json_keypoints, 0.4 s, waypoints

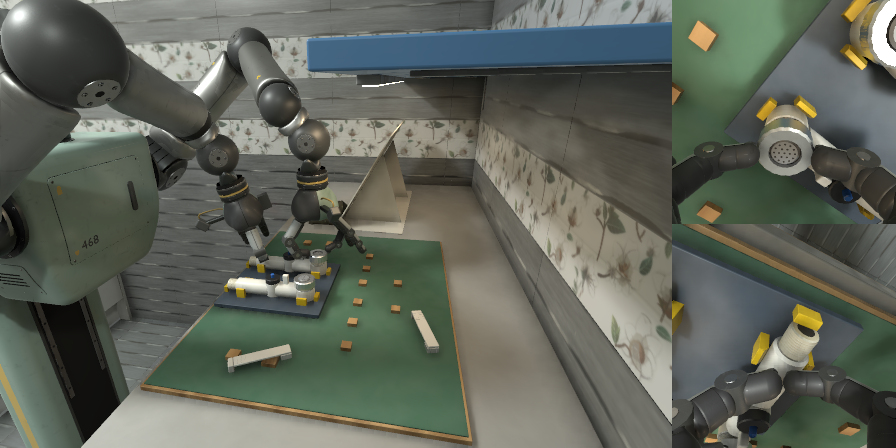R 385 110 48, 24 14 -96, -50 87 0, 0, tips 0 -10 128, 23 98 133, 0 7 128, -23 99 133. L 507 110 63, 3 2 -100, -82 -58 -3, 32, tips 0 27 129, 23 -90 139, 0 -23 130, -23 -86 141. Base. Camera 684 -533 397, -20 91 -37, 98 20 -2
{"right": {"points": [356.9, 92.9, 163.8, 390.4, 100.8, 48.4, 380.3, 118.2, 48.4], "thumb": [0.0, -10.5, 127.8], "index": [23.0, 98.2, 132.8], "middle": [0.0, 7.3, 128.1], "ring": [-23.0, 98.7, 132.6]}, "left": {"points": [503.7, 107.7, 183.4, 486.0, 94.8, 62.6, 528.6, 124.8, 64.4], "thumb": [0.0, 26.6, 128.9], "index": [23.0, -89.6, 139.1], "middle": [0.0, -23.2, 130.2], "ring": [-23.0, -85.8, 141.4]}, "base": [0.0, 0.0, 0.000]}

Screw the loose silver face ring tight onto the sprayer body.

{"right": {"points": [357.2, 93.6, 162.2, 391.1, 100.2, 46.8, 380.1, 119.3, 46.7], "thumb": [0.0, -10.0, 128.1], "index": [23.0, 98.1, 132.9], "middle": [0.0, 8.7, 129.7], "ring": [-23.0, 98.6, 132.7]}, "left": {"points": [503.7, 108.5, 182.6, 490.5, 89.1, 61.8, 522.8, 132.6, 63.5], "thumb": [0.0, 27.7, 128.9], "index": [23.0, -90.6, 138.1], "middle": [0.0, -24.2, 130.2], "ring": [-23.0, -87.8, 140.5]}, "base": [0.1, 0.1, 0.000]}
